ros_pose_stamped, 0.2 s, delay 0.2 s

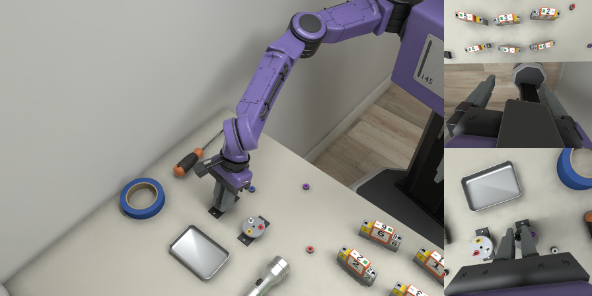R 728 -131 45, 34 5 -94, 13 -99 0, 17. L 398 231 229, 0 0 -100, 0 -100 0, 94. Camera 1011 392 985, -31 -55 -78, -83 56 -6
right_pose: {position: {x: 0.7280, y: -0.1315, z: 0.0454}, orientation: {x: -0.983, y: -0.063, z: -0.174, w: 0.012}}
right_gripper: {position: 0.0170}
left_pose: {position: {x: 0.3976, y: 0.2307, z: 0.2294}, orientation: {x: 1.000, y: 0.000, z: 0.001, w: 0.000}}
left_gripper: {position: 0.0940}

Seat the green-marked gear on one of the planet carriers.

right_pose: {position: {x: 0.7281, y: -0.1314, z: 0.0386}, orientation: {x: -0.983, y: -0.063, z: -0.174, w: 0.012}}
right_gripper: {position: 0.0000}
left_pose: {position: {x: 0.3978, y: 0.2308, z: 0.2294}, orientation: {x: 1.000, y: 0.000, z: 0.001, w: 0.001}}
